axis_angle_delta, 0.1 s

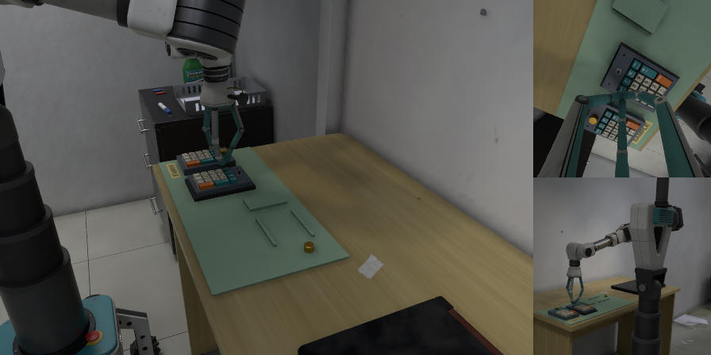R 481 2 58, 1 -1 -100, -100 2 -1, 0, tips 0 -5 201, 5 4 201, -7 4 200. Base. Camera 222 -960 528, 32 82 -47, 93 -37 -2

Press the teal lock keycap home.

position: 0.0 -0.1 0.0; gripper: 0.0; thumb: 0.0 0.6 -0.3; index: -0.8 -0.5 -0.4; middle: 0.6 -0.4 -0.3
base: 0.0 0.0 0.0
